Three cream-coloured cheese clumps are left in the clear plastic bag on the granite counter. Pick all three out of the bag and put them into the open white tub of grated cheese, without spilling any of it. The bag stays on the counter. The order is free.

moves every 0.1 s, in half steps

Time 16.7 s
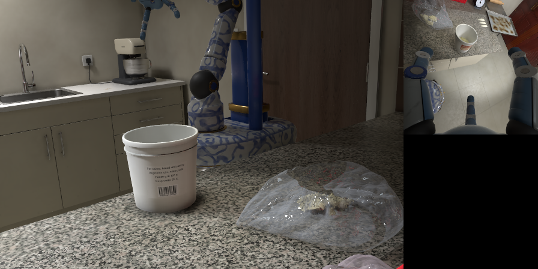C515 R461486574502561421400504501142t500418647i571541647m429541647e529476656

hold
Re495502509
Re488504519
Re483506528
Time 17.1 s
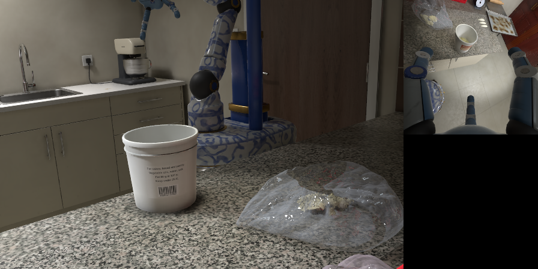C515 R461486574502561421400504501142t500418647i571541647m429541647e528477657

R502500498t500504500i496498500m504498500e485506526
R509504487500502498500t500510500i492495500m508495500e493504513
R519510472502504496500t500512500i490494500m510494500
R531516454503506492500t500510500i491495500m509495500
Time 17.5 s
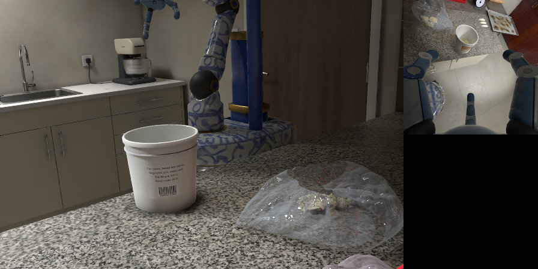C515 R464488570502562422400506503126t500429647i561535647m439535647e526477660

R541522437505508487500t500507500i491495500m509495500
R550528424504510485500t500505500i491495500m509495500
R555532415504512483500t500505500i491495500m509495500
R559532411504512483500t500506500i491495500m509495500
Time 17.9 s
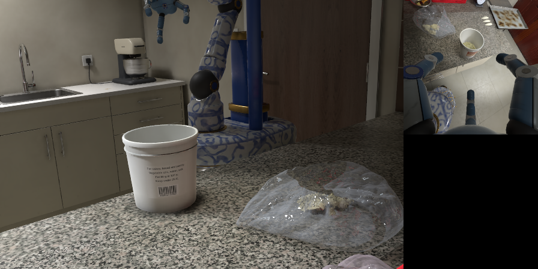C515 R474494554502565424402516511105t500437647i551530647m449530647e529476656

R559532411504510483500t500507500i491495500m509495500
R561532411502510484500t500508500i491494500m509495500
R561534411502512484500t500508500i490494500m510494500
R559534411504512483500t500508500i490494500m510494500
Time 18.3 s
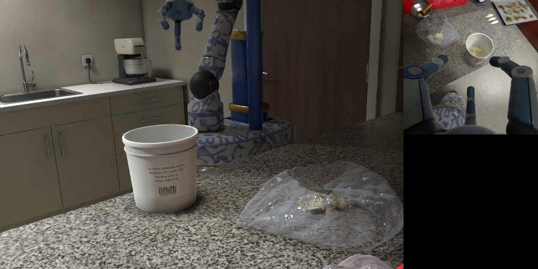C515 R486501536504568426406527520082t500446647i540523647m460523647e528474649

R559532411504510481500t500508500i490494500m510494500
R559532411502510482500t500508500i489494500m511494500
R561532411502512484500t500510500i489494500m511494500
R561532411504512483500t500512500i493497500m507496500
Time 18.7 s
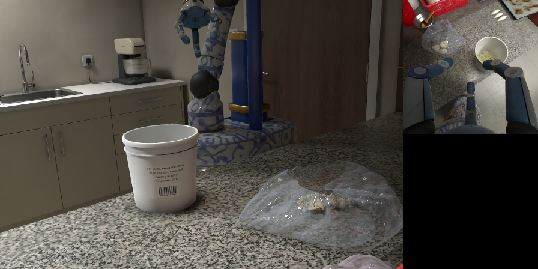C515 R497507519506570428411536528059t500455647i529517647m471517647e525470639

R559530411502512482500t500512499i495497499m505497499
R559532413502512482500t500513499i496498499m504498499
R558534419502510484500t500502499i495497499m505497499
R553534432502510484500t500501500i499499500m501499500
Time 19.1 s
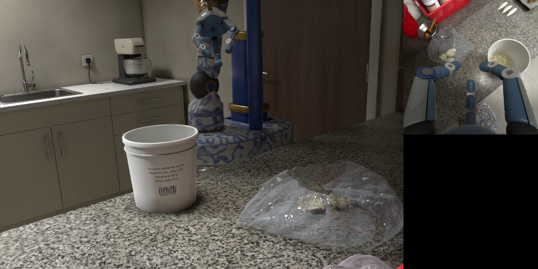C515 R510515500508572431419545538041t500468646i523513646m477513646e516466625

R548534442502510484500t500504500e452494445
R543530455500508486500t500504500i498499499m502499499e459498452
R536524466501506488500t500501500i501500500m499500500e484502464
R531522472501506490500t500499500i499500500m501500500e519506470
